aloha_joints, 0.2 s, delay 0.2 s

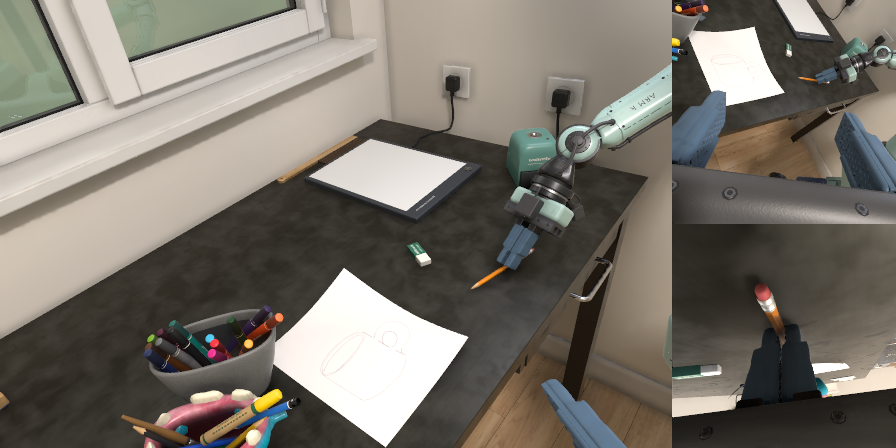R joints -47 -62 -97 130 134 -28 112, 170 -399 19, 58 36 -73, -52 85 0, 6. L joints 4 15 -3 101 49 74 81, 363 83 289, 0 -91 -41, -92 -15 35, 94. Torso joints 291. Camera 424 243 576, 5 -83 -56, -99 3 -13
[0.076, 0.259, -0.048, 1.766, 0.861, 1.298, 1.413, 1.00, -0.829, -1.089, -1.688, 2.263, 2.343, -0.496, 1.958, 0.06, 0.291]

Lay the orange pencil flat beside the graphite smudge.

[0.076, 0.258, -0.048, 1.766, 0.861, 1.298, 1.413, 1.00, -0.828, -1.089, -1.689, 2.263, 2.341, -0.495, 1.957, 0.36, 0.291]
